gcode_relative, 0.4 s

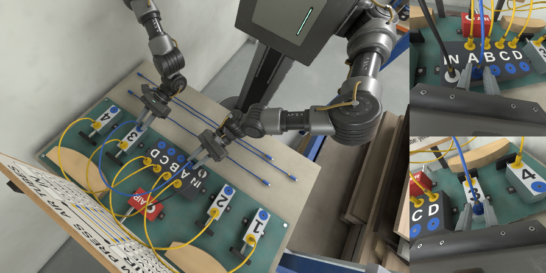R 689 -215 77, 84 -12 -53, -15 -99 0, 24. L 687 35 78, 81 -27 -52, -32 -95 0, 24. Base. Camera 865 160 768, -37 -20 -91, -59 80 7

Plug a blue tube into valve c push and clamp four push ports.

T1 G91 G1 X-29.5 Y8.4 Z14.6 A-2.4 B2.9 C2.8 S23.7
T2 G91 G1 X-59.8 Y21.4 Z14.6 A2.7 B2.4 C-2.0 S24.5
